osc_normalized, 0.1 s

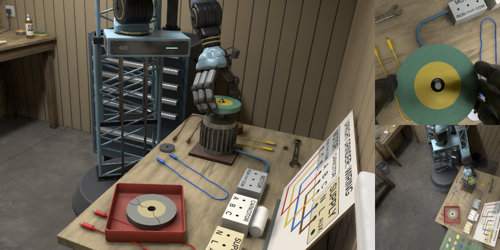R 631 205 185, 36 15 -92, 42 -91 2, 118, tips 0 -71 176, 30 63 178, 0 70 178, -30 63 178. Base. Camera 1642 -234 575, -87 28 -40, 28 96 7

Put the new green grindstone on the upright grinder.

[-0.002, 0.000, -0.015, 0.000, 0.000, 0.000, -0.35, 0.000, 0.000, 0.000, 0.000, 0.000, 0.000, 0.000, 0.000, 0.000, 0.000, 0.000, 0.000, 0.000, 0.000, 0.000]
